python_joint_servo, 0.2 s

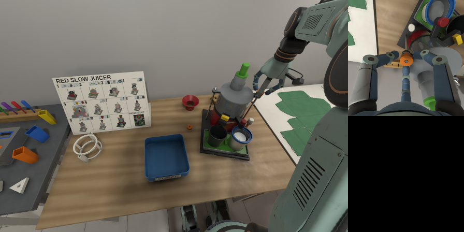R joints 29 15 81 6 74 -101, 449 -232 258, 1 0 -100, 32 95 0, 36, tips 0 -26 146, 22 14 146, -23 13 147. Torso joints 160. Base. Head -8 51. Camera 56 200 644, 62 -9 -78, -14 -99 0
arm.servo_j([0.499, 0.267, 1.409, 0.096, 1.286, -1.767])
arm.gripper.move(0.036)
arm.move_thumb(0.000, -0.026, 0.146)
arm.move_index(0.022, 0.014, 0.146)
arm.move_middle(-0.023, 0.013, 0.147)
torso.move(0.160)
base.move(0.000, 0.000, 0.000)
head.move(-0.139, 0.890)

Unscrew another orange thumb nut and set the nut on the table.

arm.servo_j([0.501, 0.269, 1.407, 0.102, 1.289, -1.290])
arm.gripper.move(0.038)
arm.move_thumb(0.000, -0.027, 0.147)
arm.move_index(0.024, 0.013, 0.147)
arm.move_middle(-0.024, 0.013, 0.147)
head.move(-0.136, 0.890)
